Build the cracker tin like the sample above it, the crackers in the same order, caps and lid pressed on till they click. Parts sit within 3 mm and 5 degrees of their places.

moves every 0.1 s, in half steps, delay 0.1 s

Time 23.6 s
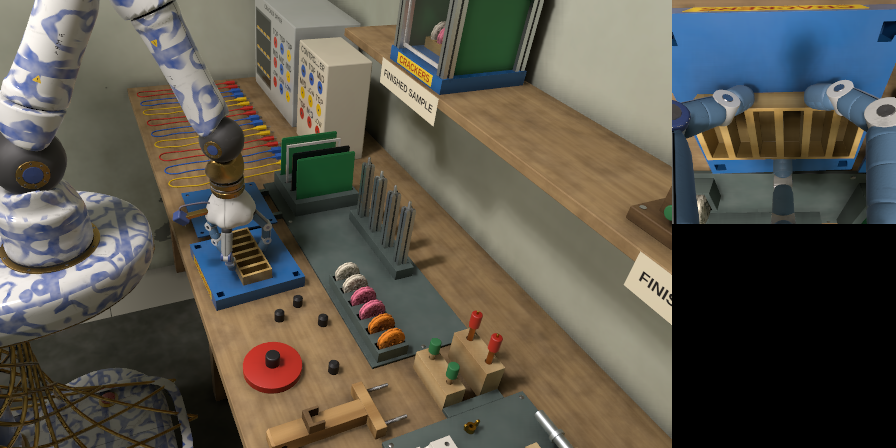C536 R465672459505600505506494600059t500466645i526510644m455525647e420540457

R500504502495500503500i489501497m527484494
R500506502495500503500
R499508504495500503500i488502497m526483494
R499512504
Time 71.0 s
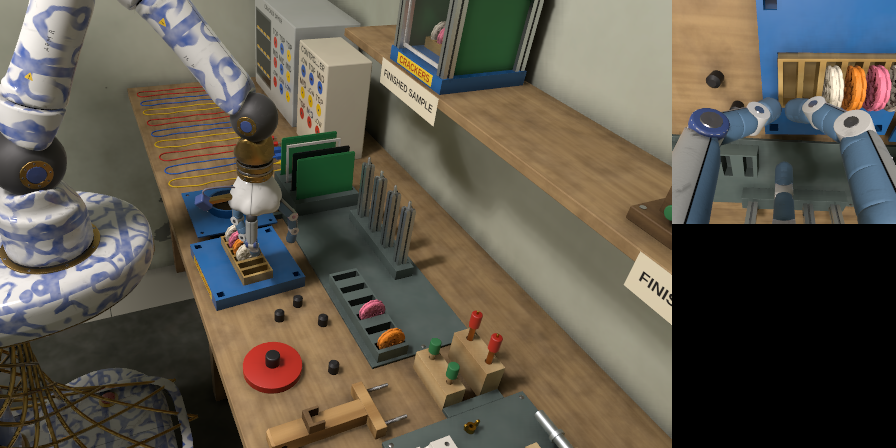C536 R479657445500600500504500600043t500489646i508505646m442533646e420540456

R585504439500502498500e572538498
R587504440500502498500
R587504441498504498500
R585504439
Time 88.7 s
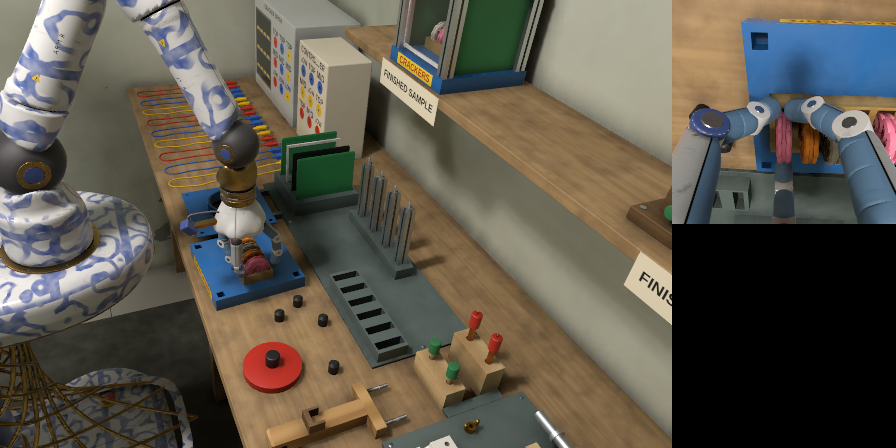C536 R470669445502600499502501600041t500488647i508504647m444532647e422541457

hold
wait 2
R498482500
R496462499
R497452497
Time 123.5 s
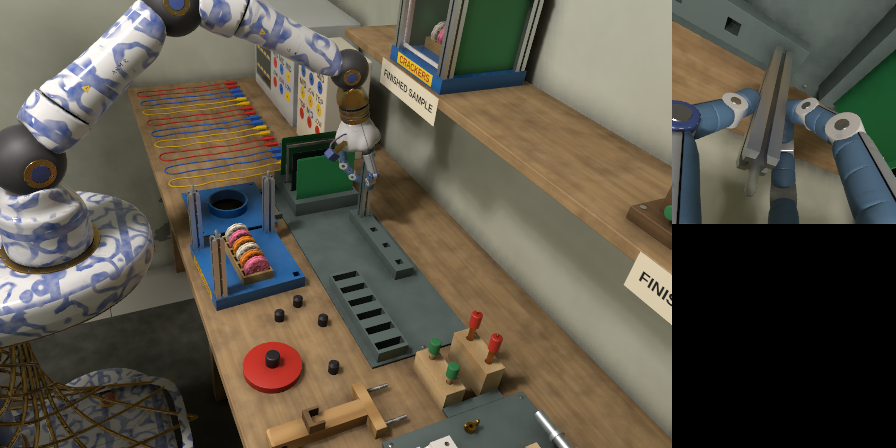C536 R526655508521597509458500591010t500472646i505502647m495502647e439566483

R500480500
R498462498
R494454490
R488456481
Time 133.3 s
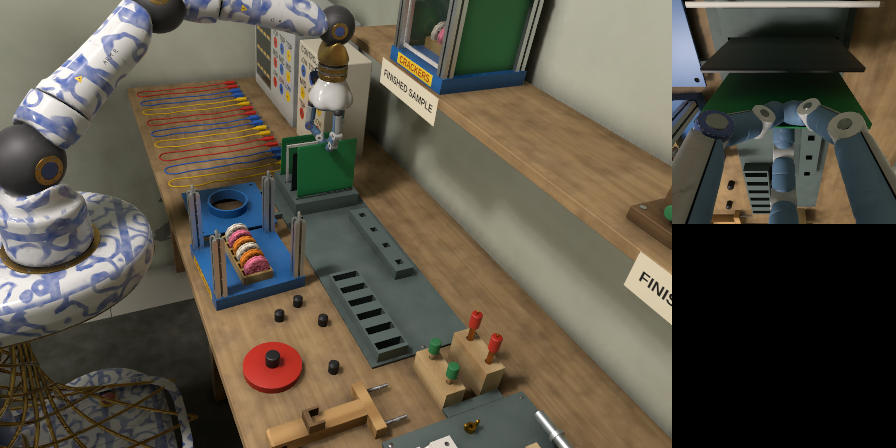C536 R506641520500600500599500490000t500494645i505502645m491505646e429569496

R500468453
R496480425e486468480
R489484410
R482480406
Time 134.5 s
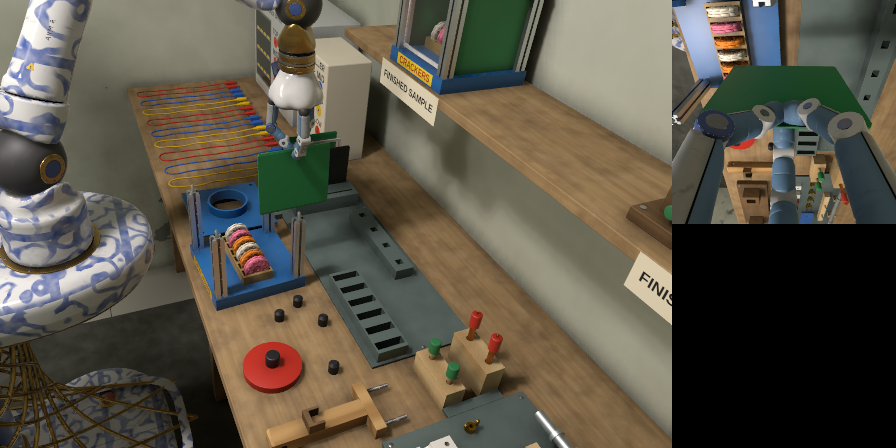C536 R490619468501600499600499492000t500494645i505502645m491505646e411542472

R459456417
R460458421498498502500
R466466433
R473478447
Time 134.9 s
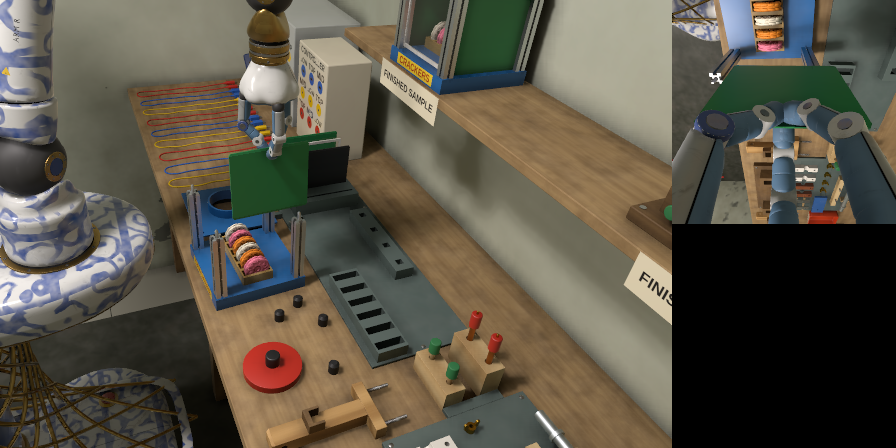C536 R481610451501600499600499493000t500494645i505502645m491505646e401535455

R485490468498500500500
R495496487
hold
hold
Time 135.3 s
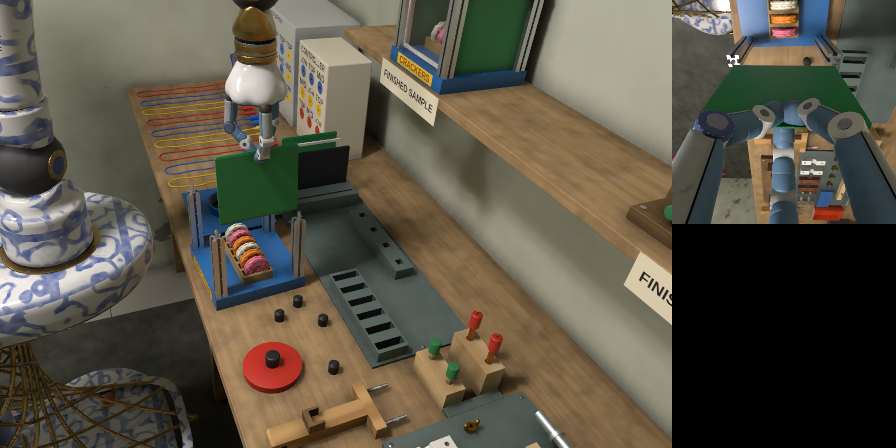C536 R478608445501600499600499493000t500494645i505502645m491505646e397533442

hold
R500508500500498502500
R500516502499496504500e510504549
R502522502
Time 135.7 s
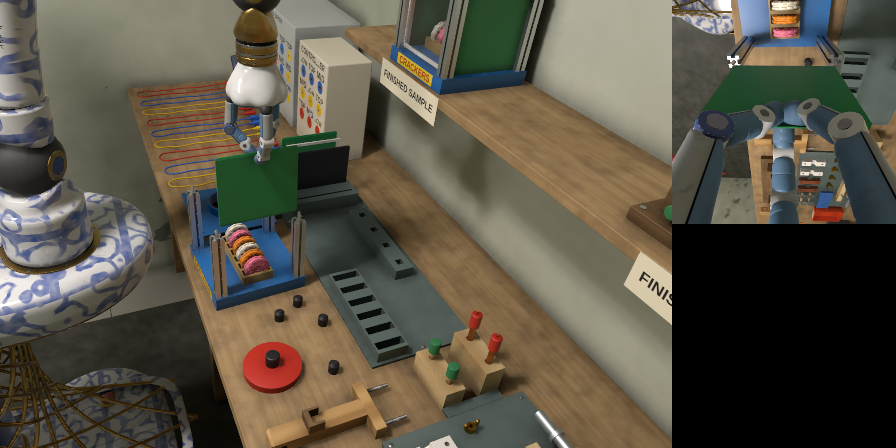C536 R478609445500600498600500494000t500494645i505502645m491505646e398533444

R502524500
R500520498
R500514500
R500514500
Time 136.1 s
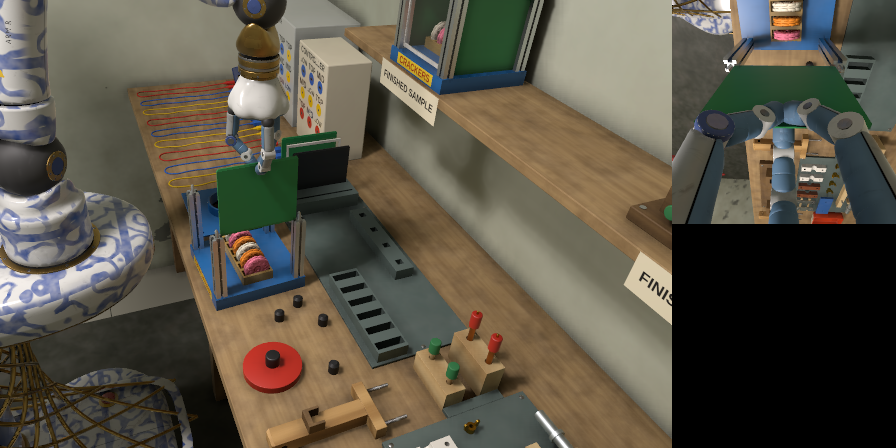C536 R478614445499600498600501495000t500494645i505502645m491505646e399534451

R500514500
R500510500
hold
hold
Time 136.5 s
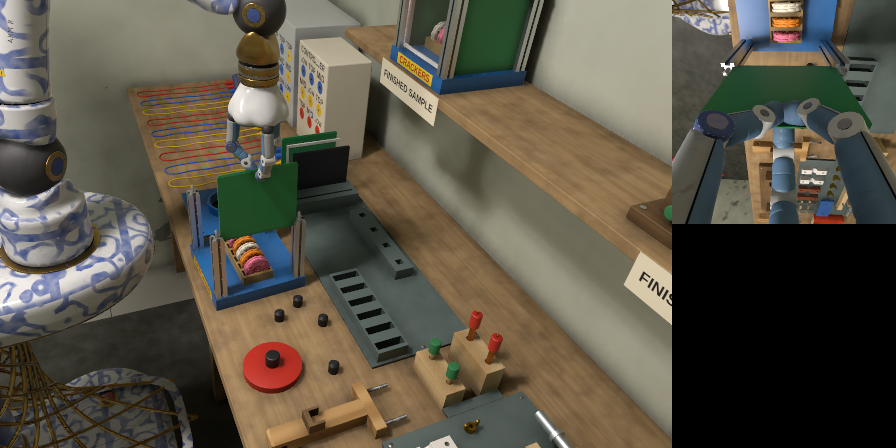C536 R478617445499600498600501495000t500494645i505502645m491505646e400534452

hold
R500520500
R500544500
R502560498
R502566500
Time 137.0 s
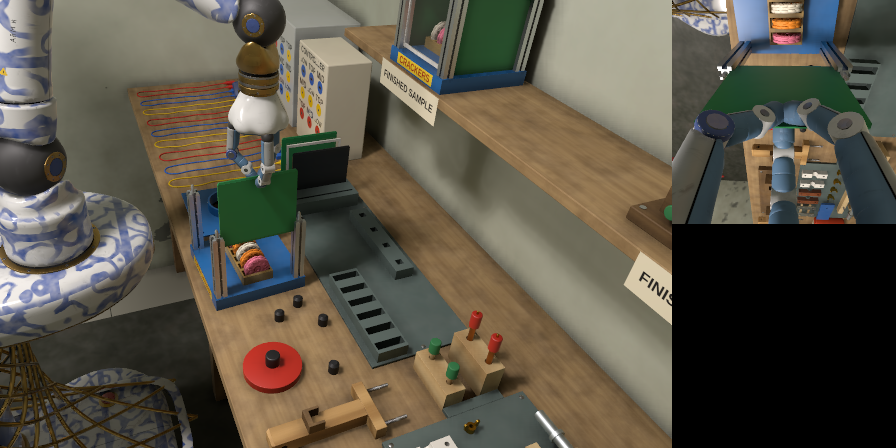C536 R478622445499600498600501495000t500494645i505502645m491505646e401535455

R500568500
R500566500e529516533
R500560498e530516531
R500552500e528514523
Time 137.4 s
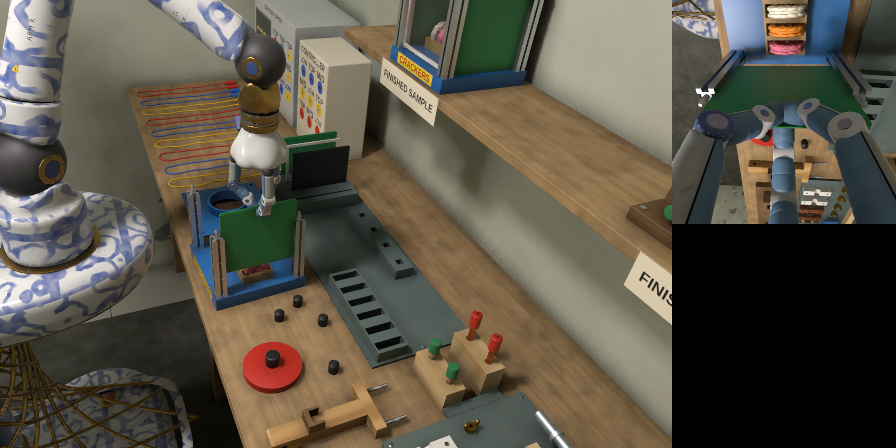C536 R478637445499600498600501495000t500494645i505502645m491505646e408538463

R500538500e520510513
R500524500e513508507
R500510500e505504503
hold
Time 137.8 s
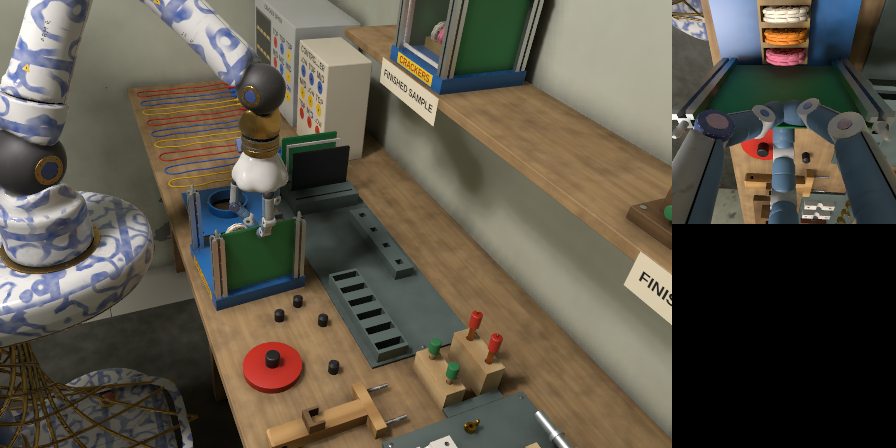C536 R478646445499600498600501495000t500494645i505502645m491505646e413540466

hold
Ri473485476
Rt500514491i481489484m522488484
R500500500t500500498i497499496m506497495
Rt500490501i509506501m495503500
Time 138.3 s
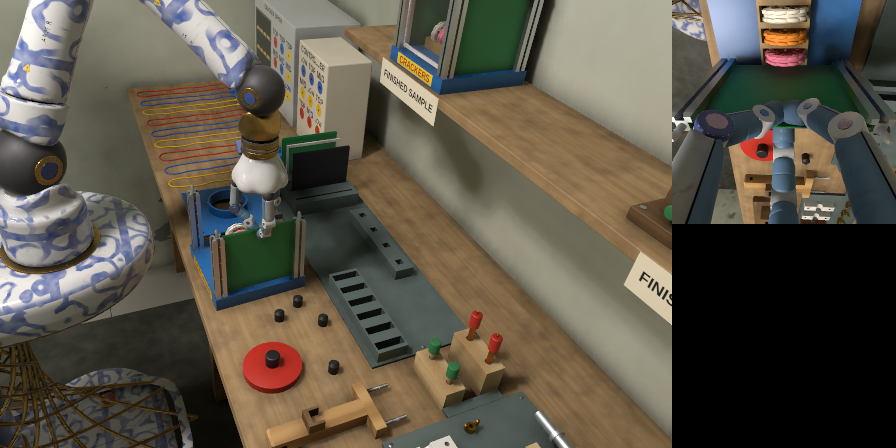C536 R478646445499600498600501495000t500493645i505502645m491505646e413540467

Rt500489502i510507502m493504501
Rt500490502i509507502m493505501
Rt500496501m496503501
Ri502501500m499501500
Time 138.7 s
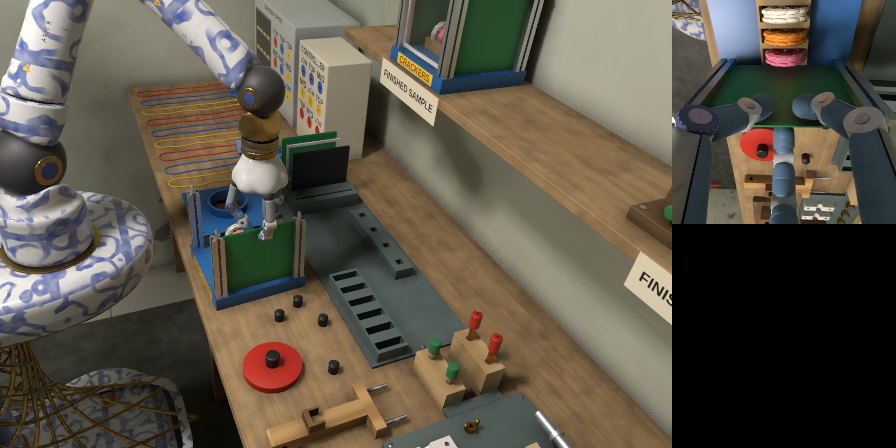C536 R478646445499600498600500495020t500482647i515509647m485509646e413540467

hold
Rt500501500
hold
hold
R500476500t500494500i505503500m495502500
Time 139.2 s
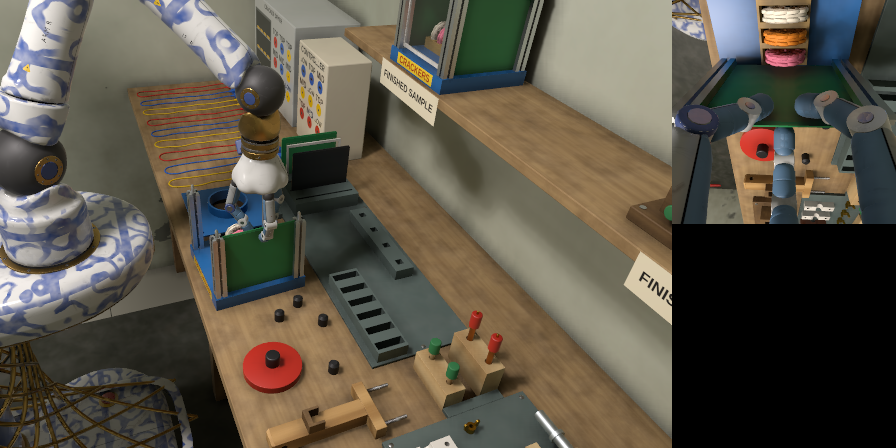C536 R478646445499600498600500495021t500482647i516509647m484509647e413540467

R502454502m495503500
R504454517
R510464537t500498500
R519480562
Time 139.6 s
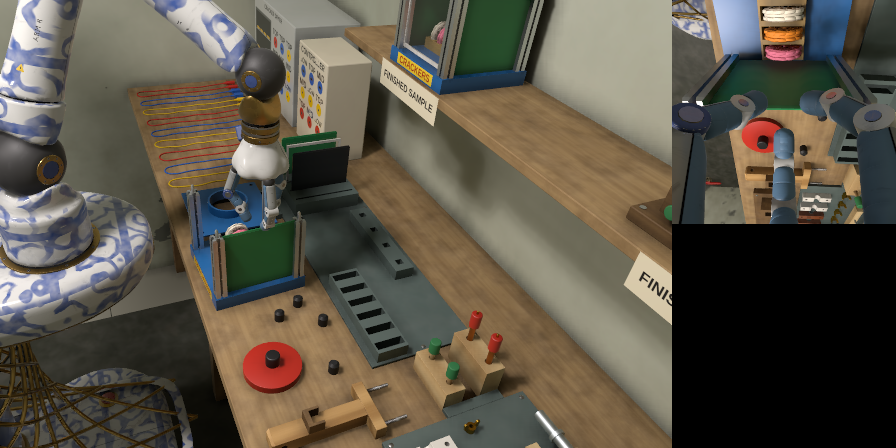C536 R479639446500600498600500495031t500476647i520512647m480512647e409538464

R523494581502502500500
R526500594
R527500598e513526554
R529500601
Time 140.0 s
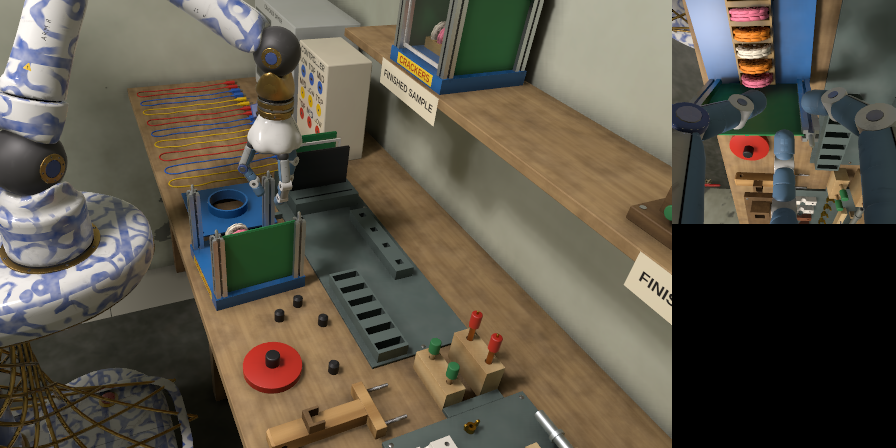C536 R484636463499600498600501494032t500476647i521512647m479512647e410541471

R529502599502502498500
R528502596502504498500
R527500598
R529500601
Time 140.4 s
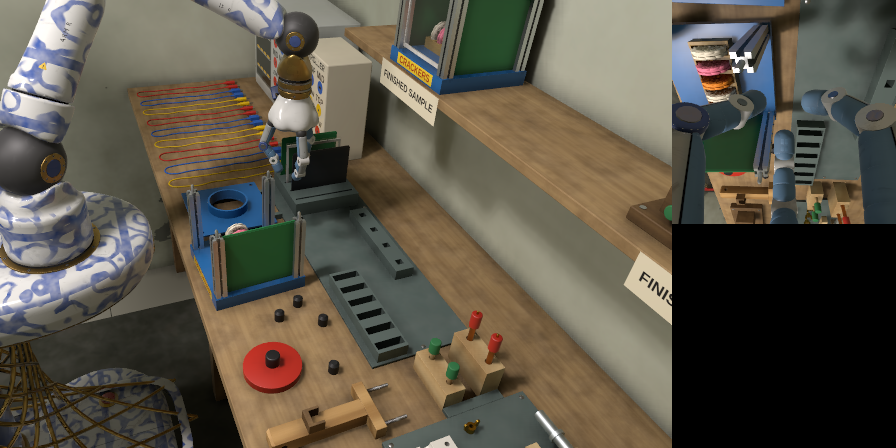C536 R490636485499600498600501493032t500476647i521512647m479512647e413548482

R529502599502502498500
R530502597e523546542
R529500599502502498500
R528502594
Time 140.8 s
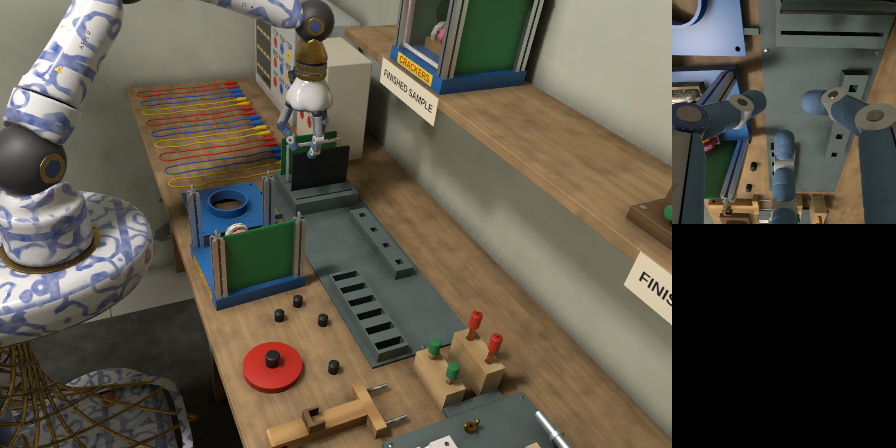C536 R496637507500600499600500491032t500476647i521512647m479512647e419558492

R526504586502502498500
R520512566
R513518544
R508512520
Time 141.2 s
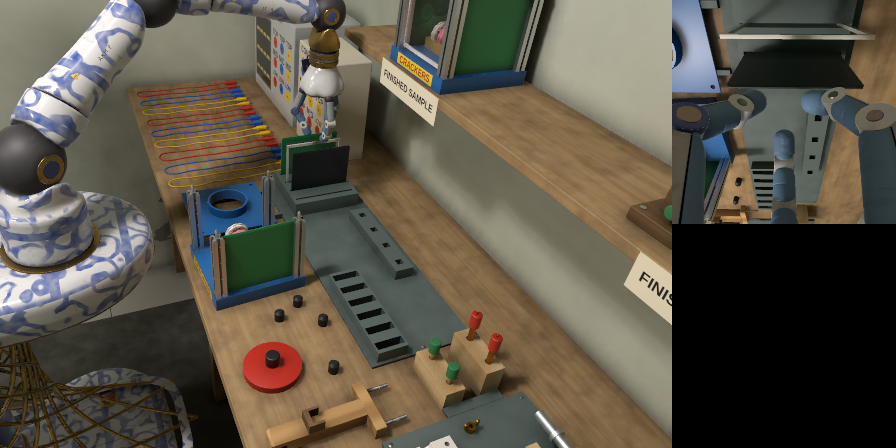C536 R502638526500600499600500490032t500476647i521512647m479512647e426568498

hold
hold
hold
R501514496t500503500i497498500m502498500
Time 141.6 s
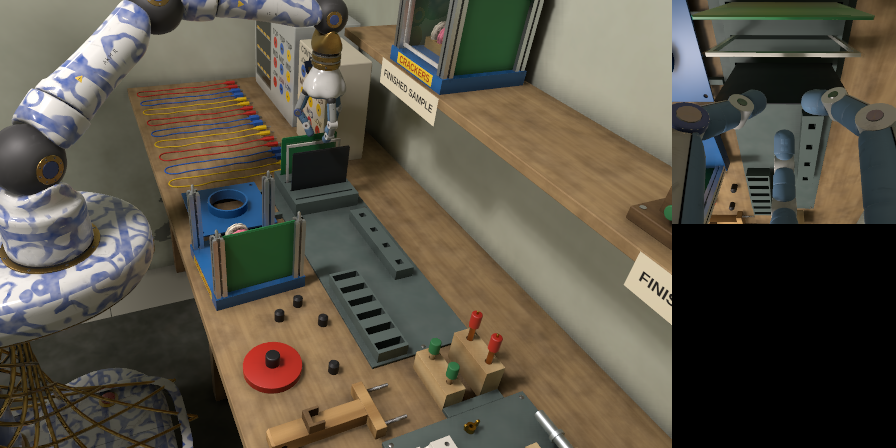C536 R503640529500600500600500490032t500476647i521512647m479512647e427570499

R503528495t500506500i496497500m504497500
R503532495500502500500i496497500
R501532496t500506500i495497500m504498500
R500530500t500506500i495498500m505498500
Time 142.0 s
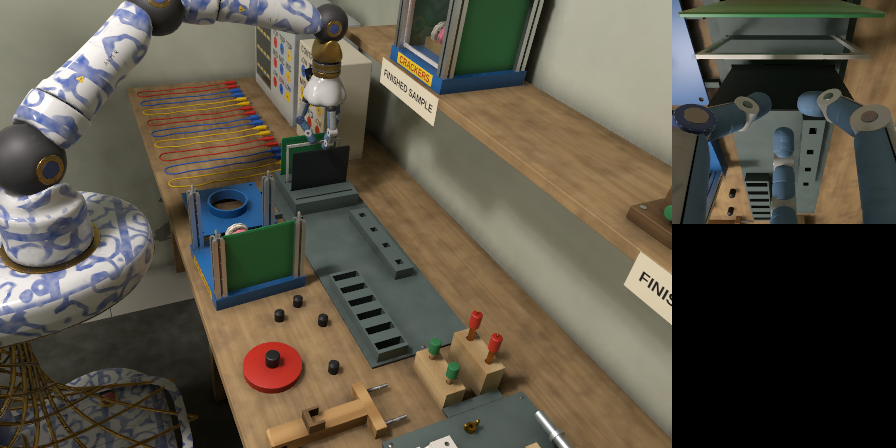C536 R503645528500600500599500490024t500481647i518510647m482510647e428571499

R500526502t500506500i495498500m505498500
R500514500t500506500i495497500m505497500
Rt500506500i495497500m505497500
Rt500506500i495497500m505497500
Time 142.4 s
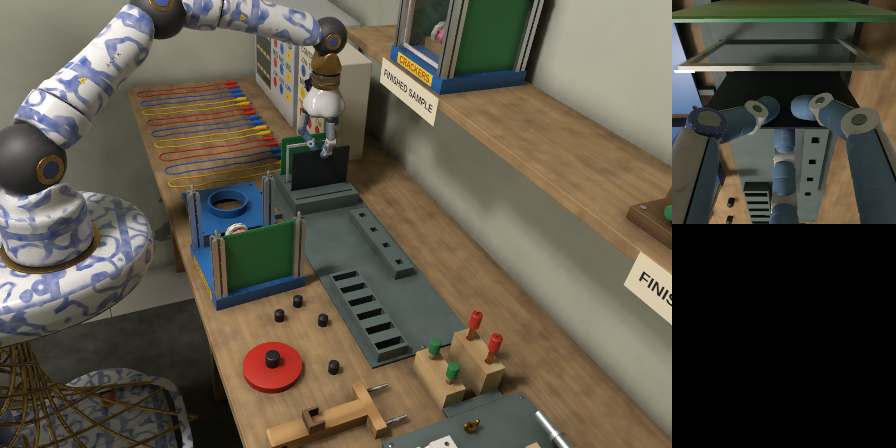C536 R503650528500600500599500489012t500488647i512507647m487508647e428573500

R500500500t500506500i495497500m505497500
Rt500500499i495497499m501499499
Rt500506497i494497497m507495496
Rt500515491i483490488m519489487
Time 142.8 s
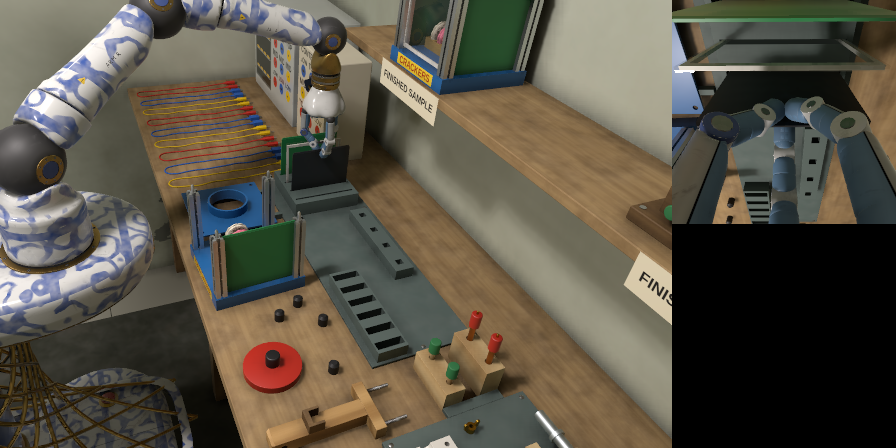C536 R503650528500600500599500489003t500492647i507504647m490506648e428573500

Rt500524485i474486478m529483477
Rt500525483i471484474m531482473
Rm530482474
R500496500
R500478500
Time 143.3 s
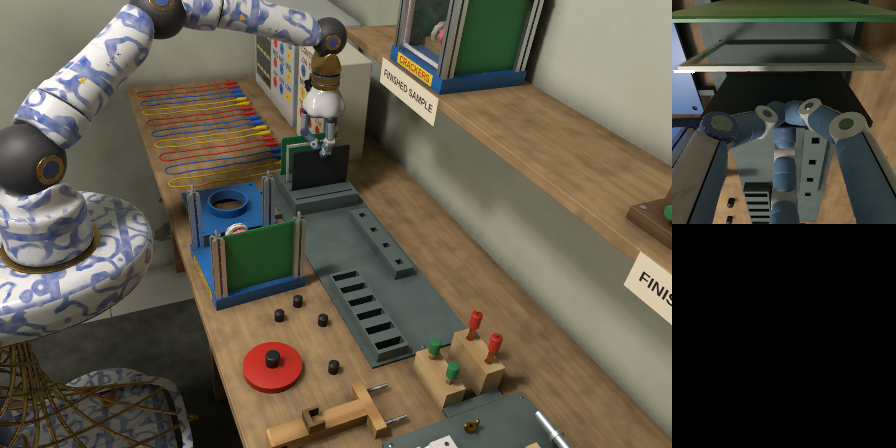C536 R503650528500600500599500489000t500495646i505503646m492506646e428573500

R500458498e497492495
R500450498e497490495
R498448498500502500500
R494446480500516500500
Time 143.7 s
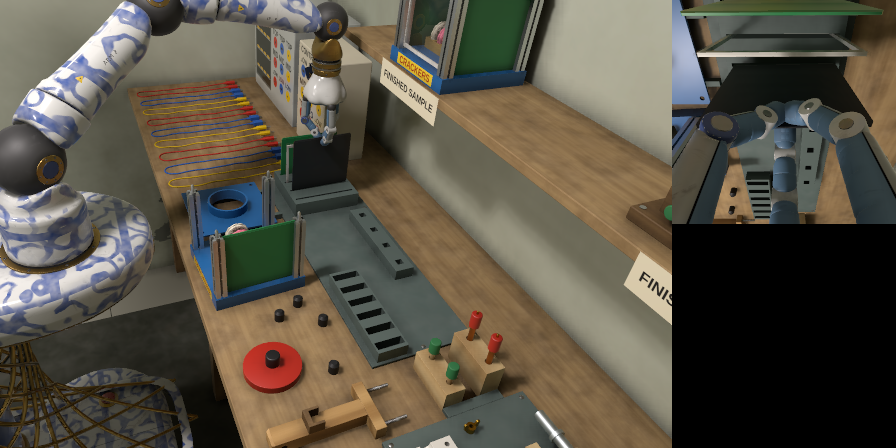C536 R503641528500600500599500489000t500495646i505503646m492506646e427571499

R489446459500530500500
R484448441500544502500
R481452428500554502500
R480452424500558500500
